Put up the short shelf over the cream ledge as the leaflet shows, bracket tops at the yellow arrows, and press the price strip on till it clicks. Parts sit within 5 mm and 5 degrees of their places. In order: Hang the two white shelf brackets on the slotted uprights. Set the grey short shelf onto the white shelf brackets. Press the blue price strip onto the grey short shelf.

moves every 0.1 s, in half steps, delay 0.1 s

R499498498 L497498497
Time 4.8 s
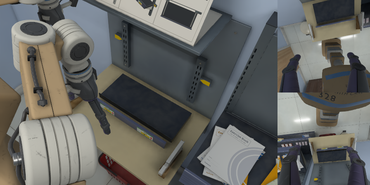C552 R470641345500600500430500571126t500426646i500574647e473580287 L441639406500600500570500429126t500575646i500426647e390582378

B502499506
B506497521
B511494537
B514493545
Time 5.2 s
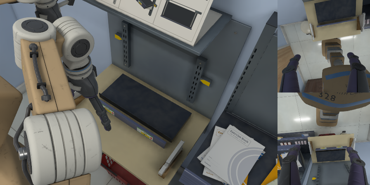C552 R470641348500600500427500568126t500426646i500574647e475580290 L438639408500600500573500432126t500575646i500426647e390582378

B513493542
B510495532
B504498514
L494496494
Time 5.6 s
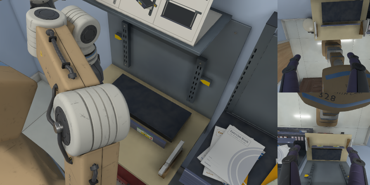C552 R471641357500600500420500560126t500426646i500574647e483580300 L433639413500600500580500440126t500575646i500426647e387582377

hold
hold
hold
hold
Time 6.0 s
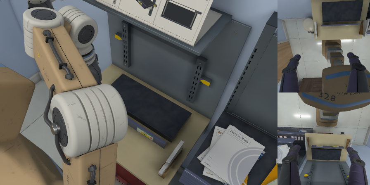C552 R470641356500600500420500560126t500426646i500574647e483580300 L433639412500600500580500440126t500575646i500426647e387582377

hold
hold
R511516495503500498500t500506500i500493500 L496516500503482498500t500493500i500507500
R526536496507498496500t500512500i500488500e553506495 L494538506504462495500t500488500i500512500e456506558
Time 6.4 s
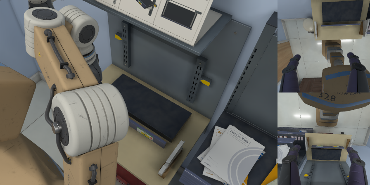C552 R471641356500600500420500560126t500426646i500574647e483580300 L433639412500600500581500442126t500574646i500426647e387582377

R539556499509498495500i500489500e570512492 L496560512506442491500t500488500i500512500e438514578
R547572497511498491500t500510499i500490499 L494572513509428488500t500491500i500511500e438524583
R555582494513498490500t500507500i500489500 L493580516511420484500t500493500i500511500e443532580
R560586494514496489500t500506500i500489500e583538505 L492588517509416480500t500495500i500511500e455540575
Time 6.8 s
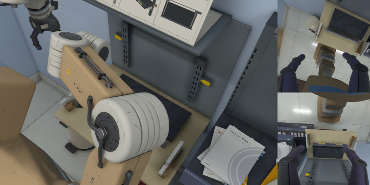C552 R480656356506600507419500559103t500439646i500559647e497583299 L432654416505600507599496484104t500560646i500441647e375585392

R562590494516496488500t500505500i500488500e577542506 L492594517507412477500t500495500i500511500
R564592493516496488500t500506500i500489500e563540503 L492594517506414475500t500494500i500511500
R562590494516498488500t500507500i500489500e554538504 L492590517505416474500t500493500i500511500
R561590493516498488500t500508500i500488500 L492592517503416470500t500492500i500511500
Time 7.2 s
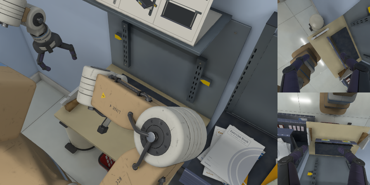C552 R494676356513597518417501556083t500447646i500546647e514591300 L431675421514597518586479546083t500553646i500454647e367594407

R561588493516498488500t500508500i500490500 L492592517499416468500t500492500i500510500
R558584495516500488500t500508500i500495500 L492586517498420466500t500492500i500505500
R558582495514500489500t500508500i500496500 L492584517495420465500t500492500i500504500
R556578496514500489500t500508500i500498500e537556517 L491580515494420464500t500492500
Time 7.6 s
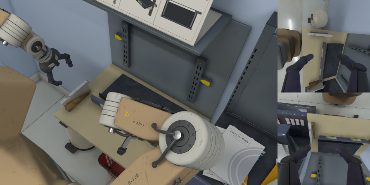C552 R508696356521593529417501556063t500456646i500536647e525602302 L429695425522593529535465587064t500544646i500463647e367606418

R553576495514502489500t500503500i500493499 L491576515491420463500t500500499
R552574496513504490500t500517497i500473493 L492574514489422460500t500490498i500518496
R549570496514504492500t500506499i500492498 L492572514488424458500t500496500i500501500
R547566497514504492500t500501500i500506501e545588489 L494568513486424459500t500486498i500517496
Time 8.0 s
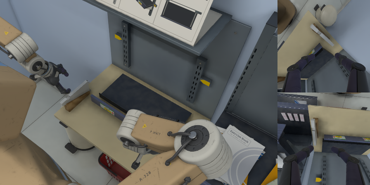C552 R519713355527589538418501557037t500468645i500522644e533615305 L428713429529588537471471591048t500536645i500472646e370619425

R542556495512504493500e541588482 L495558510487430461500t500501501i500492502
R533544496510504494500t500496501e530570479 L495544508488442465500i500493501
R524532497509502495500e521550480 L496530505490458473500
R515522498e516540481 L495520503494472483500
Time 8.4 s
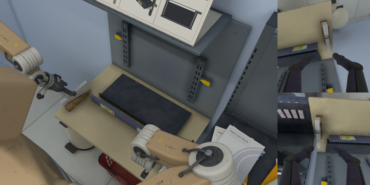C552 R528725355532584544420500560051t500465646i500533647e541632302 L427725432533584543426494567049t500534646i500469647e371632429

R512514497e511534484 L497516502496484490500e492532510
R508510497502502499500e509524488 L498512501e487534506
R503504498e505516492
L497500499
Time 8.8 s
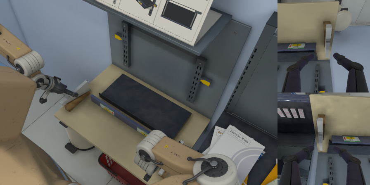C552 R531729355534583545420500560052t500465646i500534647e544639298 L427729432533583545419500559053t500535646i500466647e370638430

hold
L499496498
hold
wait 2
R496496498 L498494497
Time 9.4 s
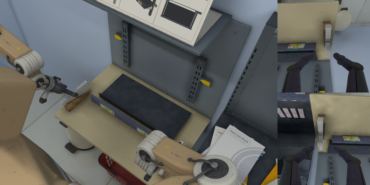C552 R531729355534583545420500560052t500465646i500534647e544640298 L427729433533583545420500559053t500535646i500466647e370639430

hold
hold
hold
R508514505 L504516510
R517532513 L505534523
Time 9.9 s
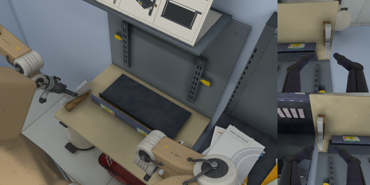C552 R530729355534583545420500560052t500465646i500534647e544640298 L427728432533583545420500559053t500535646i500466647e370638430

R524540516 L503542528500502500500
R526542515498498501500t500506500i500494500 L505544530t500494500i500506500
R523538514t500512500i500488500 L505540527t500488500i500512500
R517532516t500512500i500488500 L506534522t500488500i500512500
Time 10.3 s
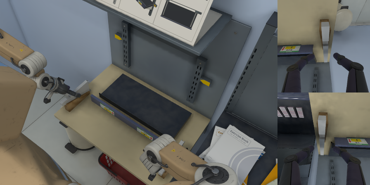C552 R535738358533583544420500560051t500466646i500533647e545647296 L428737439533583544420500560052t500534646i500466647e366646431

R513526513t500512500i500488500 L507528515t500487500i500512500e506516499
R509524511t500512500i500488500 L509524511t500487500i500512500
R503512505502500499500 L506512506t500491500
Rt500510496i500484494 Lt500489496i500516494
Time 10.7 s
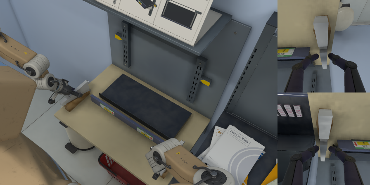C552 R539745362533584544420500560021t500481646i500519647e545652296 L430745443533583544420500560022t500518646i500480647e367651431

Rt500524488i500466481 Lt500476487i500535480
Rt500535477i500453463 Lt500465476i500548463
Rt500537475i500451460 Lt500463474i500549459
Ri500452460 Lt500464475i500548460
